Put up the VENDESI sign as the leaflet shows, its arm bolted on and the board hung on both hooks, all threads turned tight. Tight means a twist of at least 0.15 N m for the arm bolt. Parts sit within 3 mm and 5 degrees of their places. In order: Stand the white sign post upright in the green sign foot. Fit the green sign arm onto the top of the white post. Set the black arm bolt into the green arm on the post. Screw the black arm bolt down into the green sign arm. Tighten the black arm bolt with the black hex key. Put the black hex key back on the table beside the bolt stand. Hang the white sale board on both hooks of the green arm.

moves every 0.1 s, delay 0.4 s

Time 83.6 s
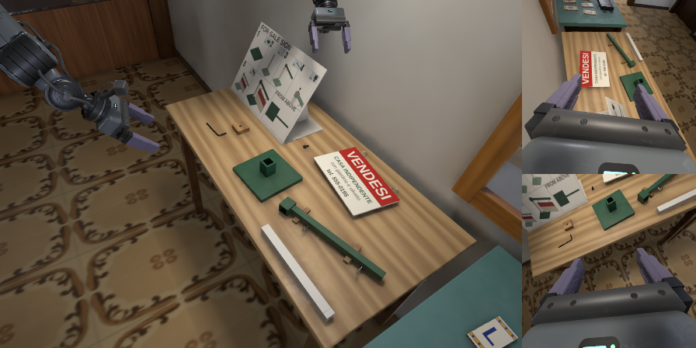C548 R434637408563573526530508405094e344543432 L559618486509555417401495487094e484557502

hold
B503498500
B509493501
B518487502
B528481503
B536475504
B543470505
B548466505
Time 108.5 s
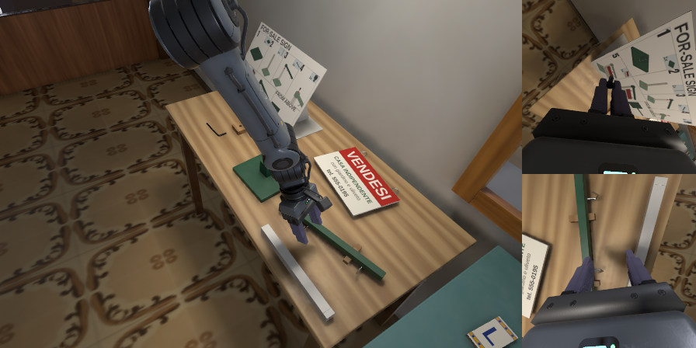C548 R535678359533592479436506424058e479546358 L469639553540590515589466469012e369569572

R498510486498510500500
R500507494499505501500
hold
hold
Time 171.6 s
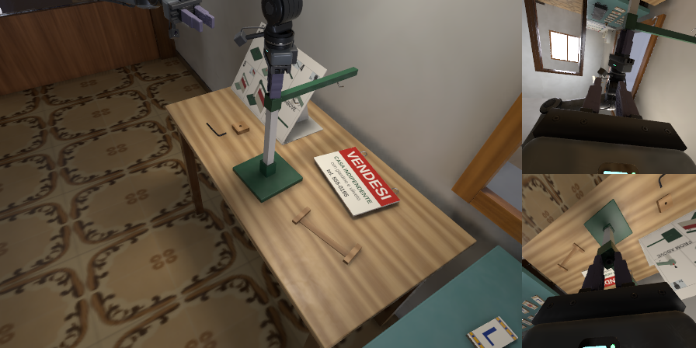C548 R512620431498600500474500597022e464522386 L468589462567510427574502568028e353593546

R500500500500448501500
R500500500501448501500
R500500500501448500500
R500500500501448500500
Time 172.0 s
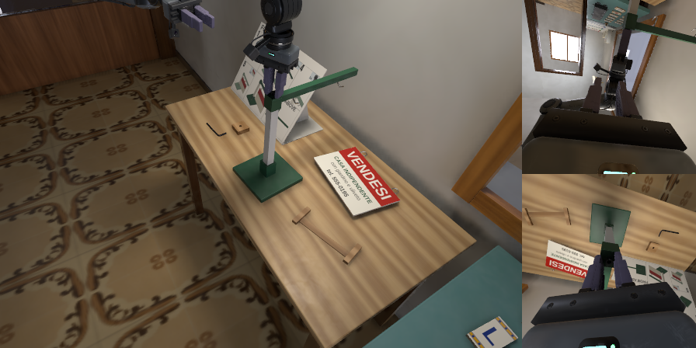C548 R512620431499600500413499549022e464521386 L468589462567510427574502568028e353593546

R500500500501448501500
R500500500501448501500
R500499500501448500500
R500500500501448500500
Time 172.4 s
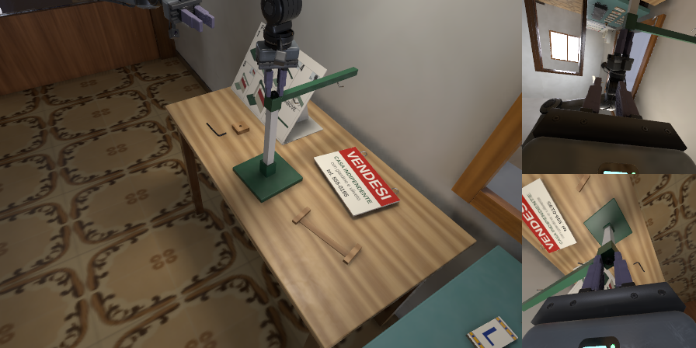C548 R512620431499600499404498472022e464521386 L468589462567510427574502568028e353593546

R500500500501448500500
R500500500501447501500
R500500500501447501500
R500500500501448500500
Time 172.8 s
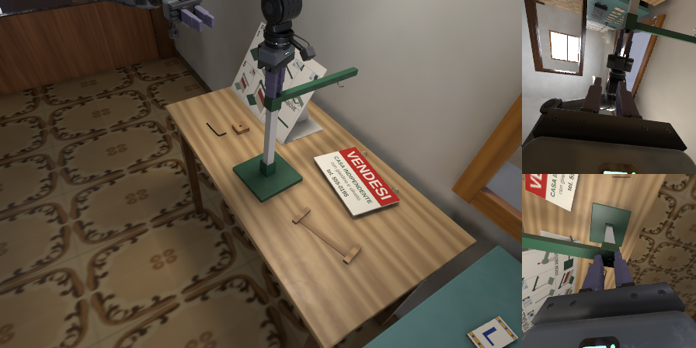C548 R512620431498600499452499412022e464521386 L468589462567510427574502568028e353593546

R500500500501448500500
R500500500501448500500
R500500500501448501500
R500500500501448501500
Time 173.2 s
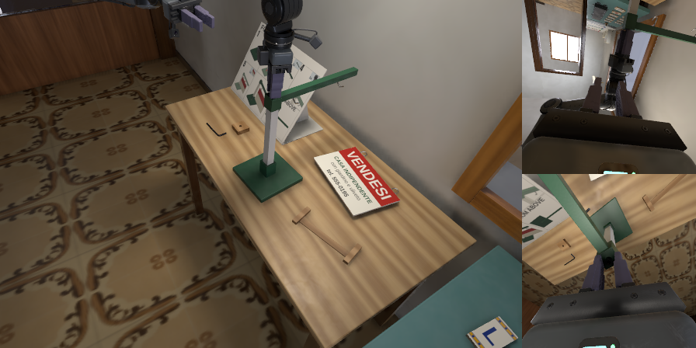C548 R512620431498600499530500405022e464521386 L468589462567510427574502568028e353593546

R501500500501448500500
R500500500501448500500
R500500500501450501478
R500501500501462501500
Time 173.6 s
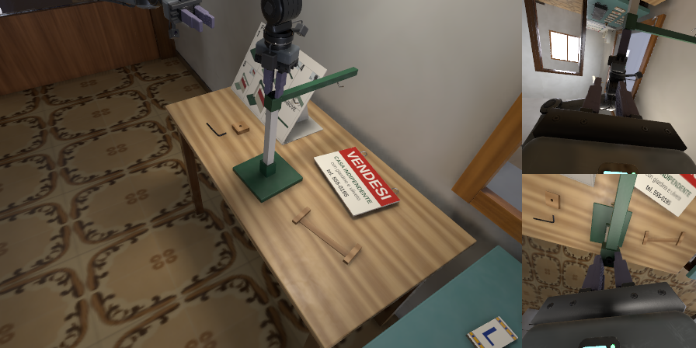C548 R512620431498600499589501454022e464521386 L468589462567510427574502568028e353593546

R500501500500476500500
R499501500500488500500
hold
hold
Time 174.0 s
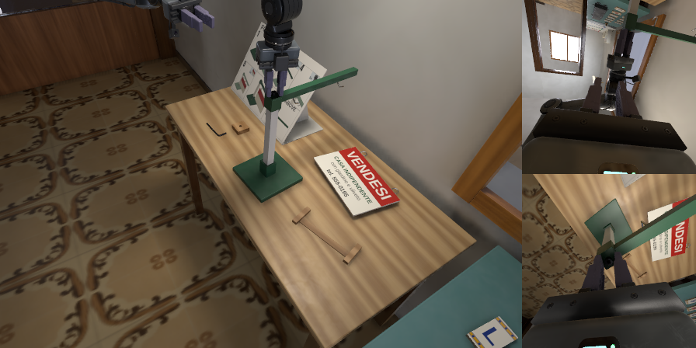C548 R512620431498600499596502527022e464521386 L468589462567510427574502568028e353593546

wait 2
R500500500500522500500
R500500500499544500500
R500500500499552500500
R500500500499552499500
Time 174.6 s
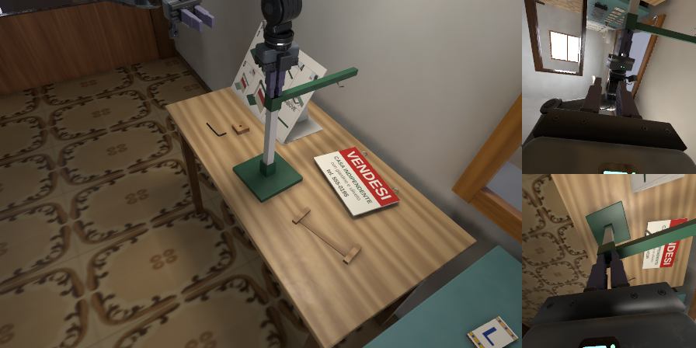C548 R512620431498600499591502542012e464521386 L468589462567510427574502568028e353593546

R500500500499552499500
R501500500499552500500
R501500500499552500500
R500500500499553499500
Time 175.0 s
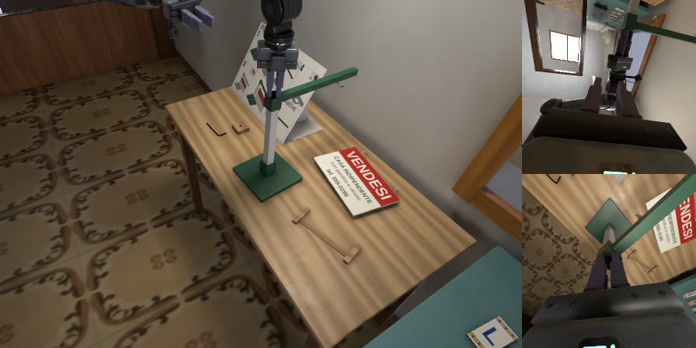C548 R512620431498600499600502491012e464521386 L468589462567510427574502568028e353593546

R500500500499553499500
R500500500499552500500
R500500500499552500500
R500500500499552499500
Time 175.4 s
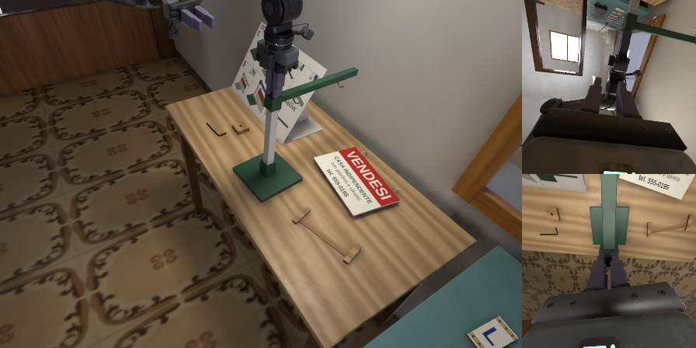C548 R512620431498600499563501423012e464521386 L468589462567510427574502568028e353593546

R500500500499552500500
R500500500499552500500
R500500500498552500500
R500500500498552500500
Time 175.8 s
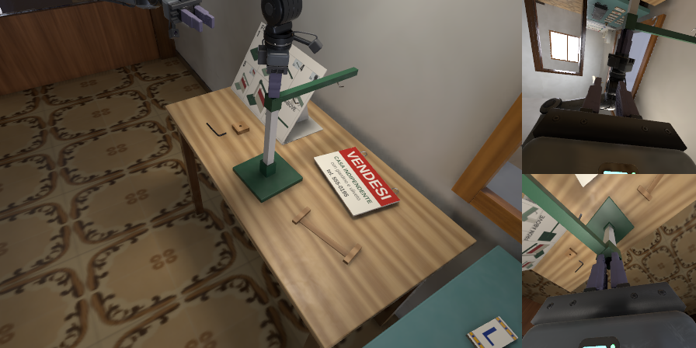C548 R512620431498600500489500401012e464521386 L468589462567510427574502568028e353593546

R500500500499552500500
R500500500499552499500
R500500500499553499500
R500500500499553500500
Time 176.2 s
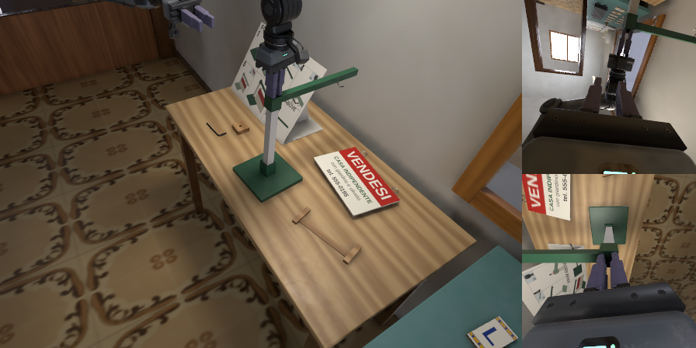C548 R512621431498600499422498438012e464522386 L468589462567510427574502568028e353593546

R500500500499552500500
R500500500499552500500
R500500500499552499500
R500499500499552499500e501496500
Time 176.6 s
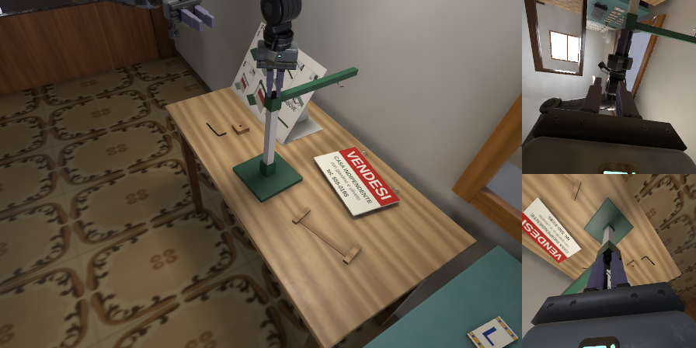C548 R512621431499600499401499513012e463522386 L468589462567510427574502568028e353593546

R500499500499552500500
R501499500499552500500
R500499500499552499500
R500499500499550499510
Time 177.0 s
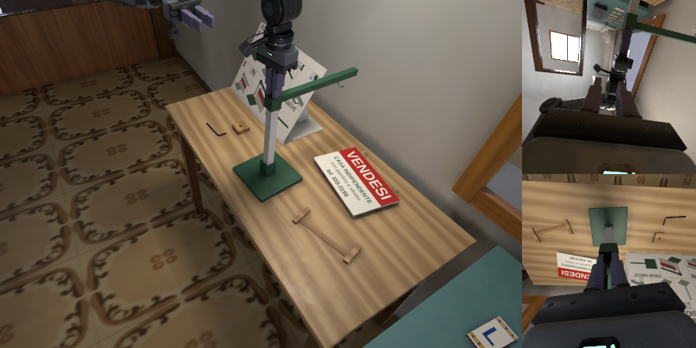C548 R512621431498600499440500580012e463523386 L468589462567510427574502568028e353593546

R501499500500538500500
R501499500500524500500
R500499500500512500500
hold
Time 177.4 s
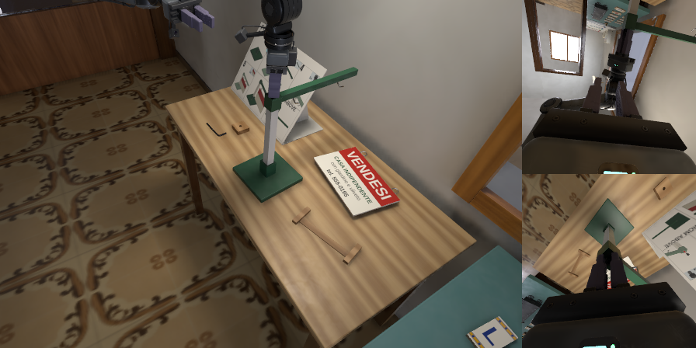C548 R512621431498600499514501599012e464522386 L468589462567510427574502568028e353593546

hold
hold
hold
hold
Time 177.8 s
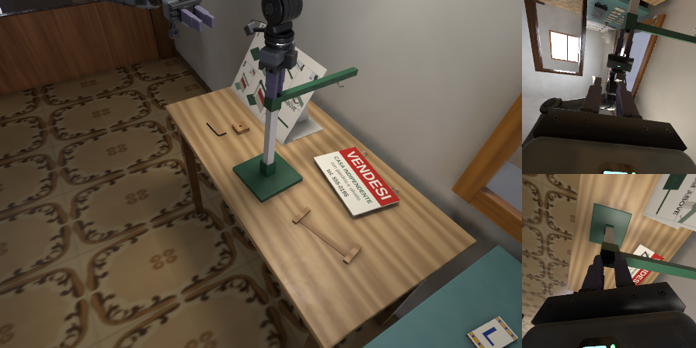C548 R512620431498600500553501585022e464522386 L468589462567510427574502568028e353593546

R500500500500478500500
R500500500500457500500
R500500500501450500500
R500500500501449500500
R500500499501448500500
R500500500501448501500
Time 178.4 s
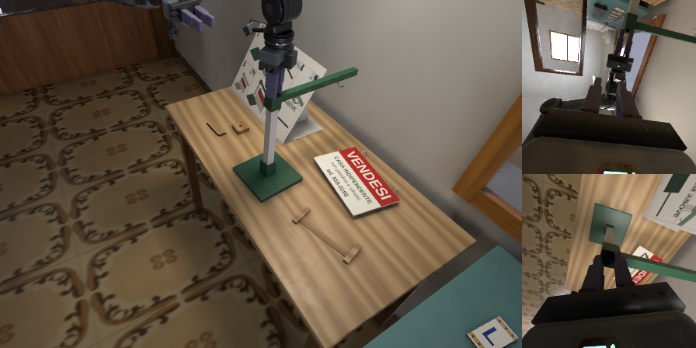C548 R512620431498600499541501591022e464522386 L468589462567510427574502568028e353593546

R500500500501449501500
R501500500501449500500
R501500500501449500500
R500500500501449500500
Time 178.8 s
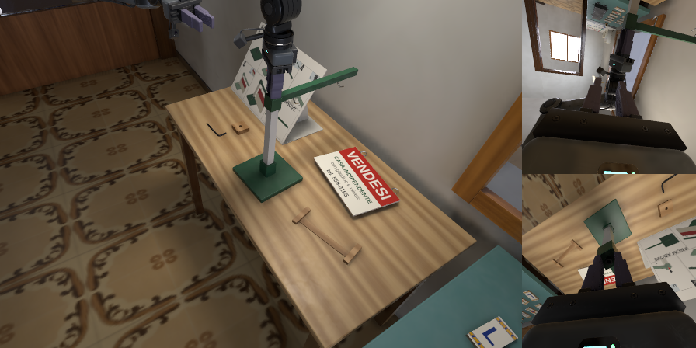C548 R512620431499600499466500594022e463521386 L468589462567510427574502568028e353593546

R499500500501449500500
R499500500500449500500
R500500500500448500500
R500500500501448501500
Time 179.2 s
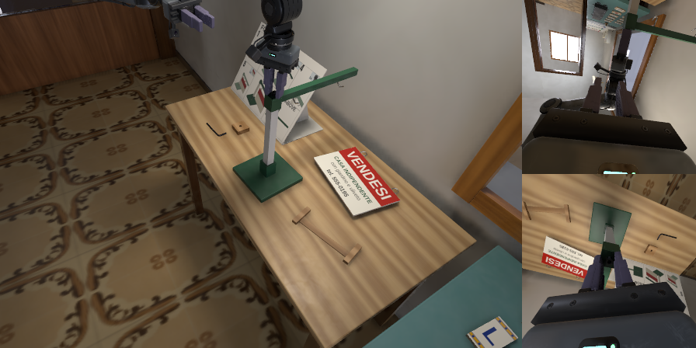C548 R512620431498600500410499543022e464522386 L468589462567510427574502568028e353593546

R500500499501449501500
R500500500501449500500
R500500500501449500500
R501500500501449500500
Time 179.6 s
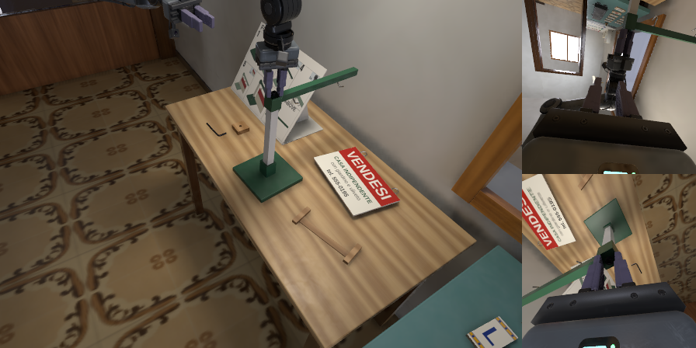C548 R512620431499600499406498467022e464521386 L468589462567510427574502568028e353593546

R501500500501449500500
R500500500501449501500
R500500500501449501500
R500500500501448500500
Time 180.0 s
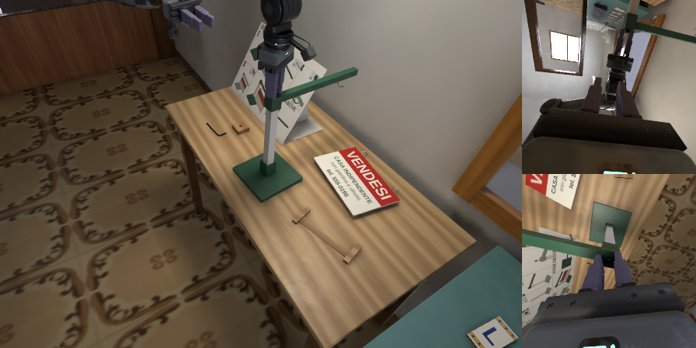C548 R511620431498600499456499410022e464521386 L468589462567510427574502568028e353593546

R499500500501448500500
R499500500501449500500
R500500500501449500500
R501500500501449501500
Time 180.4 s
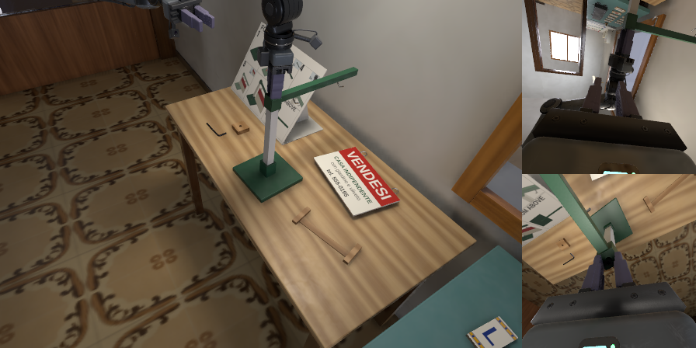C548 R512620431498600500532500405022e464521386 L468589462567510427574502568028e353593546

R501500500501449501500
R500500500501451500478
R499500500500462500500
R500501500500476500500
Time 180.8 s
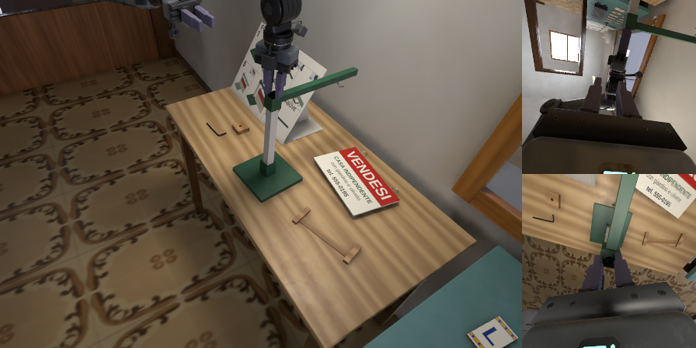C548 R512620431499600500590501456022e464521386 L468589462567510427574502568028e353593546

R500501500500489500500
R500501500500497500500
hold
hold
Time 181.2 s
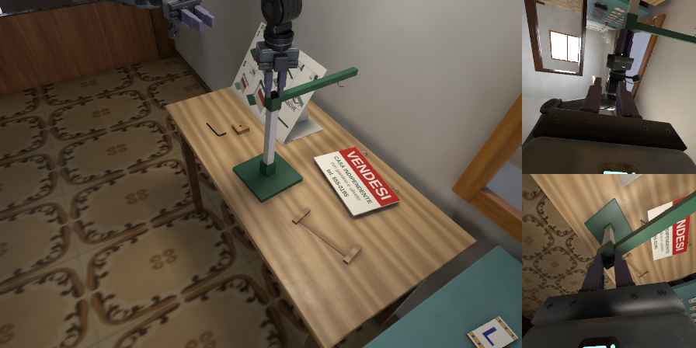C548 R512620430498600499597502523022e464521386 L468589462567510427574502568028e353593546

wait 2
R500500500500523500500
R500500500500546500500
R500500500499553499500
R500500501499554499500
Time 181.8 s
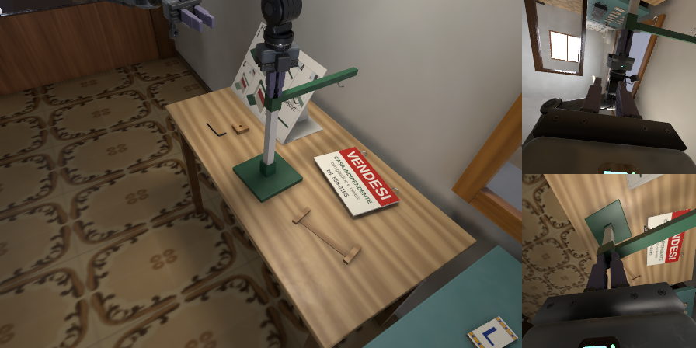C548 R512621431498600499595502533012e464521386 L468589462567510427574502568028e353593546

R500500501499554499500
R500500500499554499500
R500500500499555499500
R501500500499555499500
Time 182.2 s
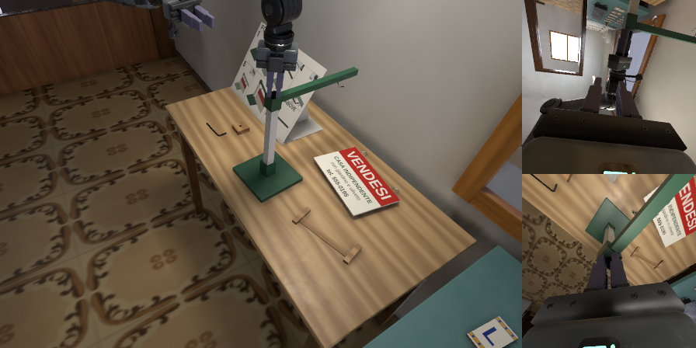C548 R512621430498600499598502479012e464521386 L468589462567510427574502568028e353593546

R501500500499554500500
R501500500499554500500
R500500500499554499500
R500500500499554499500
